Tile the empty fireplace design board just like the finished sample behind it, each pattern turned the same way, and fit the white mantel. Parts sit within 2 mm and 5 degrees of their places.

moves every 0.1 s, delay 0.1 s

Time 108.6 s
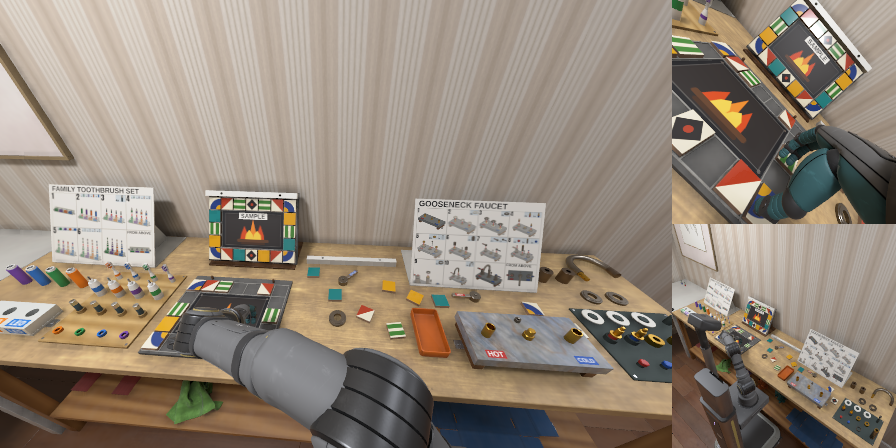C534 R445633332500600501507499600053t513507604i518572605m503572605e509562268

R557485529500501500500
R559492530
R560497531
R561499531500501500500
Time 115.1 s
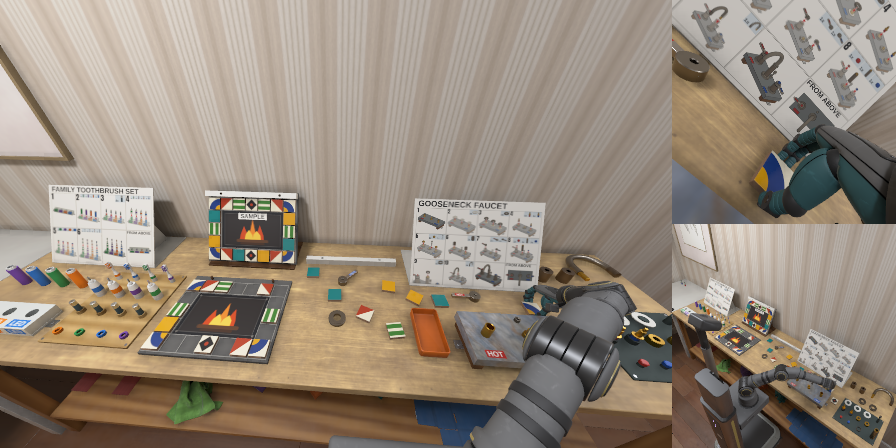C534 R653650359500600502515498599039t513513604i518565605m504566605e586586293

R497471501t501518496i499488498m500492498
R489457502t501518497
R477450503
R461456504
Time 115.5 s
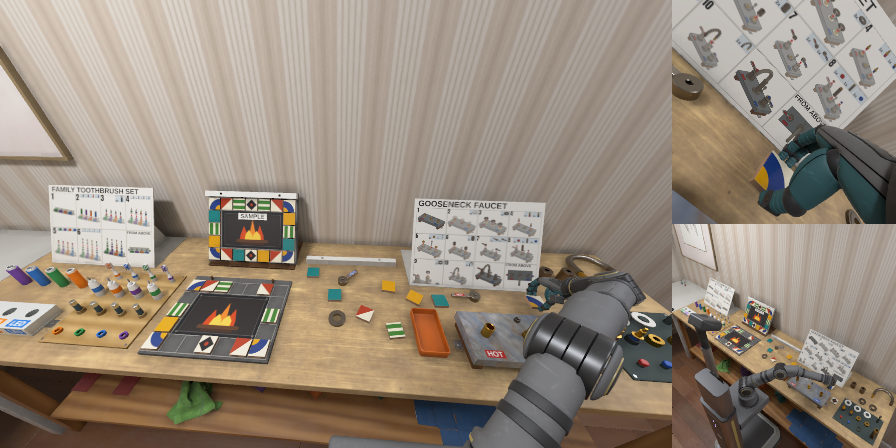C534 R650637360501600502515497599039t513513604i517565605m503565605e582580292

R449466504
R439479505e455460491
R435488506499499501500
R433494506
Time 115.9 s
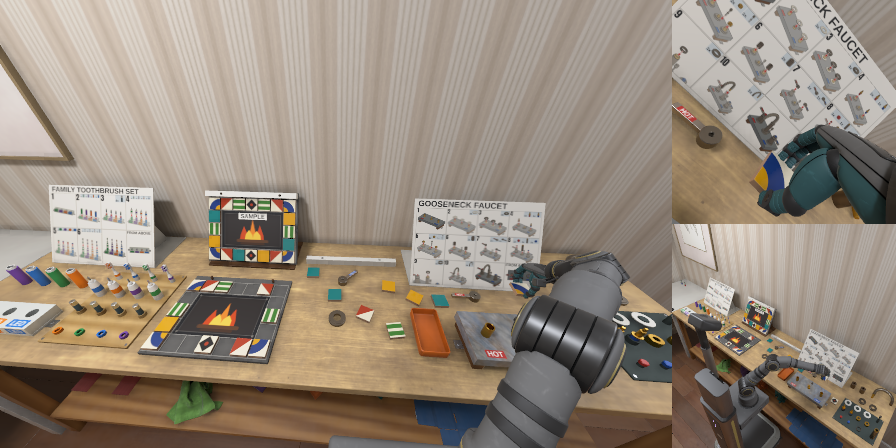C534 R630628361501600502515497599039t513513604i517565605m503565605e567566288

R434498506
R434499506
R434500506500499500500
R434499506
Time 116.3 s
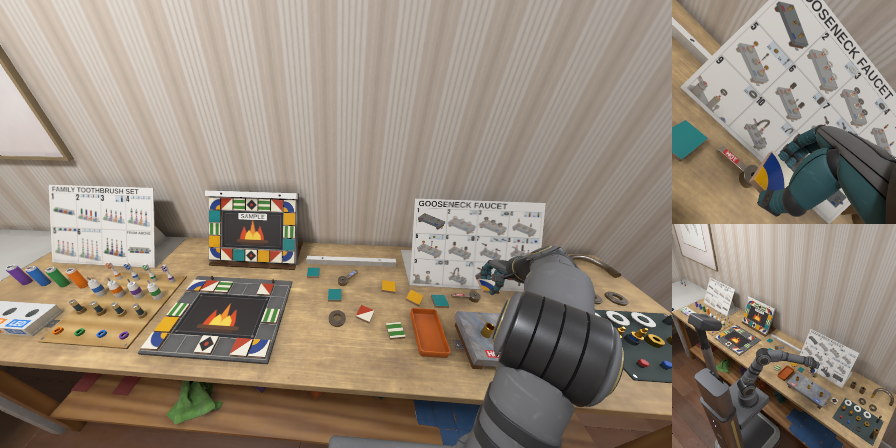C533 R610629364500600502514498599039t513513604i517565605m503565605e559561284

R433499506
R433499507499499501500
R433500507
R434500507
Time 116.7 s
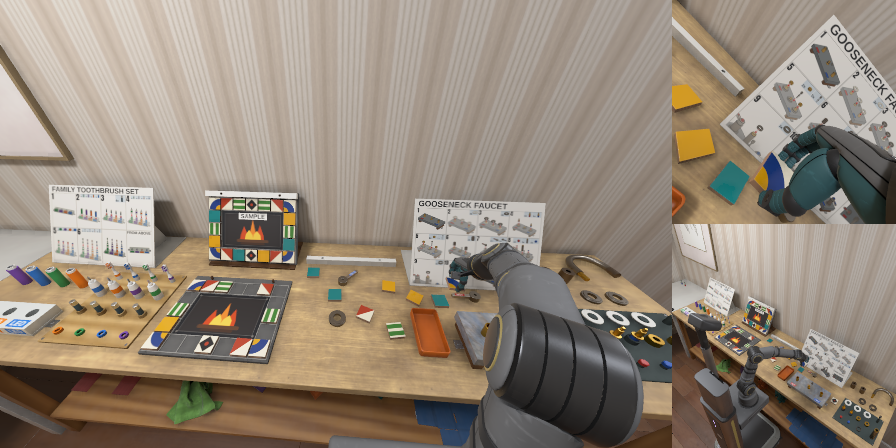C533 R587629366500600502513498599039t513513604i517565605m503565605e550556276

R434499506500499500500
R434499506
R433499507500499501500
R433500507500499501500
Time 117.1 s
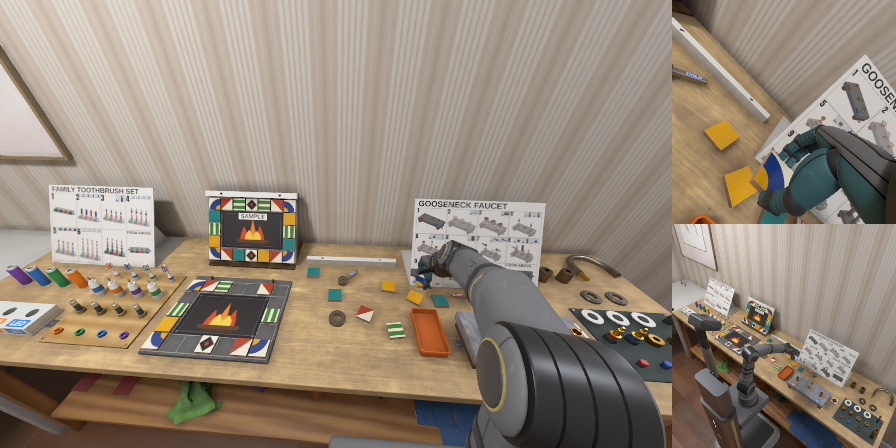C533 R560629368501600502512498599039t513513604i517565605m503565605e544554270

R433499507500499501500
R434499506
R434499506500499501500
R434500506
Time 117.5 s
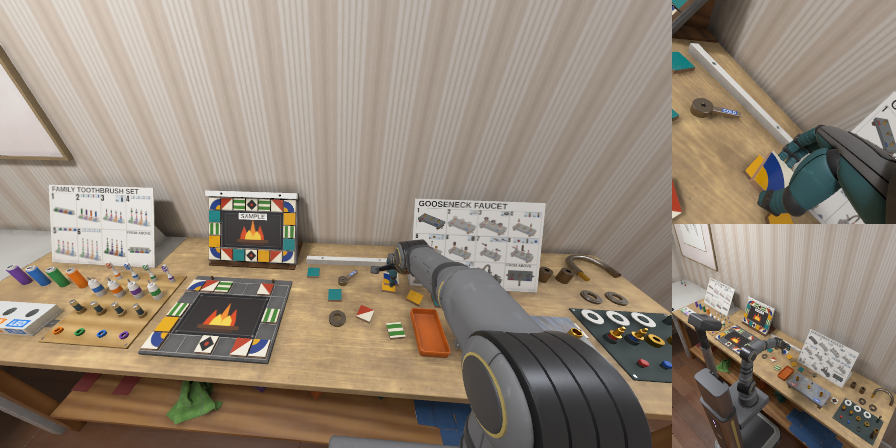C533 R537628370500600502510498599039t513513604i517565605m503565605e540554270

R434500506
R434500506500499500500
R434500506
R434500506
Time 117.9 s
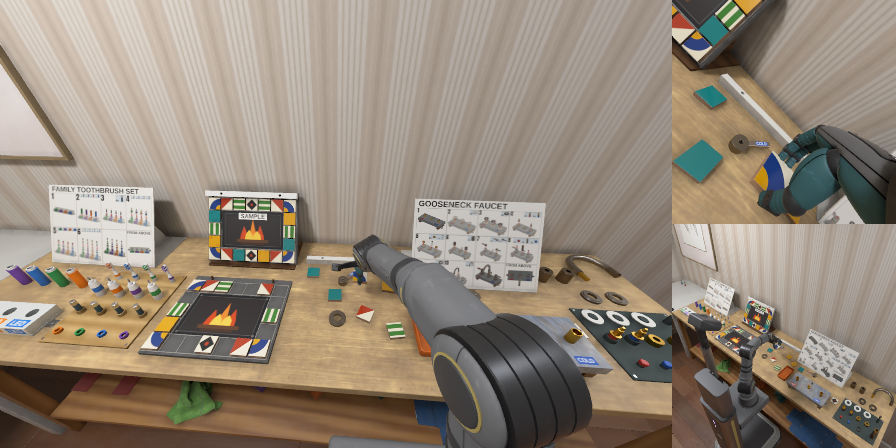C533 R513628372500600501509498600039t513513604i517565605m503565605e535556275

R434500506
R434499506500499501500
R434499506
R434500507
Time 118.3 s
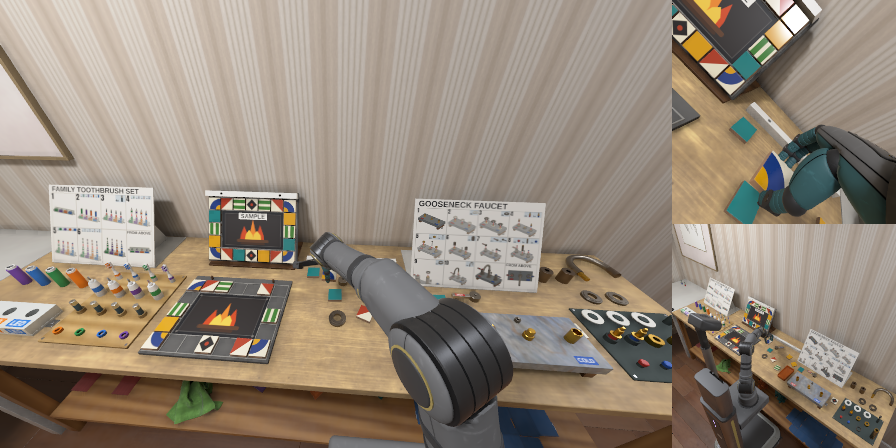C533 R493628374500600501509499600039t513513604i517565605m503565605e528558279

R434502506500499500500
R435507506
R438512505
R445521505
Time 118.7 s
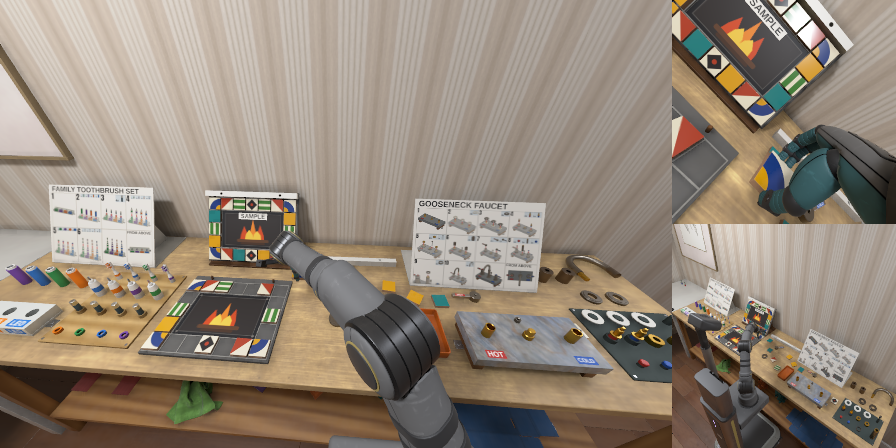C534 R466629377501600501509499600039t513513604i517565605m503565605e513568289

R455528504
R471531503
R485528501
R495518501500499501500
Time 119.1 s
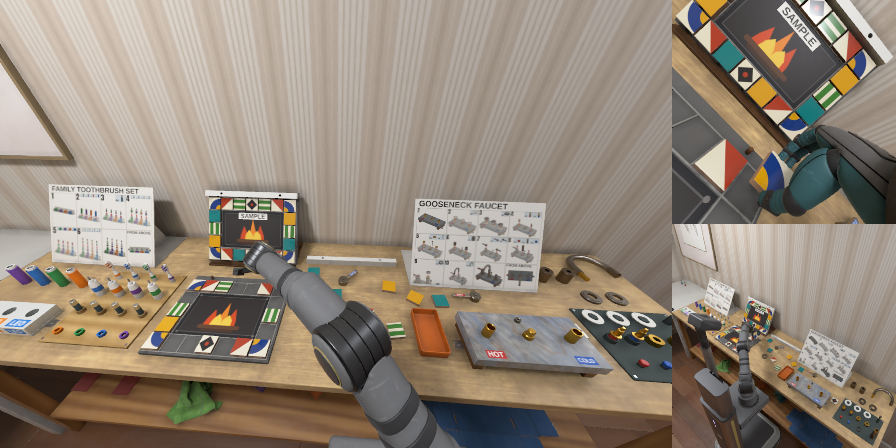C534 R454639378501600501509499600039t513513605i517565605m503565605e505577293

R499508500
hold
hold
hold
hold
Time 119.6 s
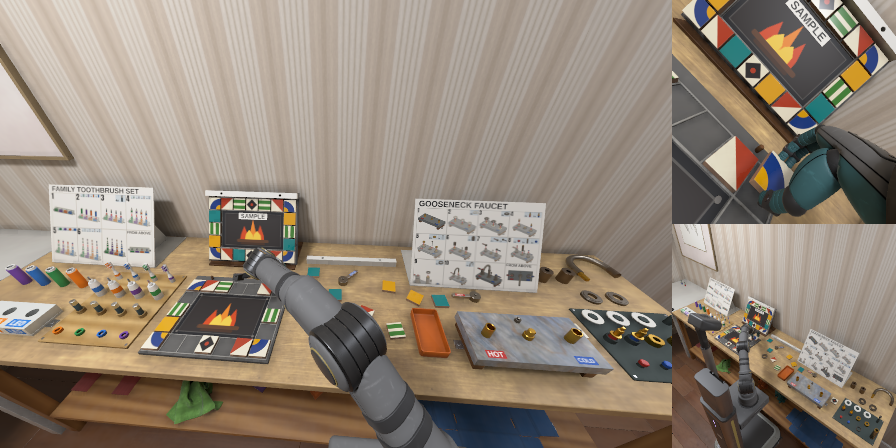C534 R453642378500600501508499600039t513513605i517565605m503565605e504578293

hold
R502499500
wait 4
R501504496501499500500
R501509493501499499500
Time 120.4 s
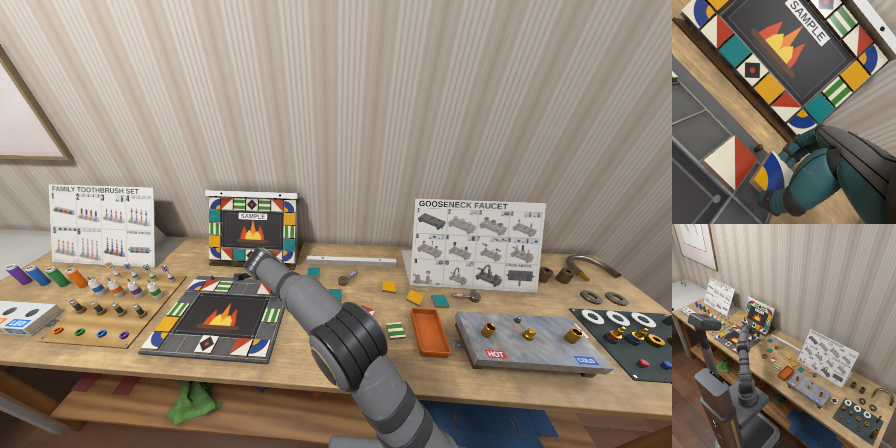C534 R454642378500600501508499600039t513513604i517565605m503565605e505577293

R501511493
R502510497
R502508499500499500500
R501505500
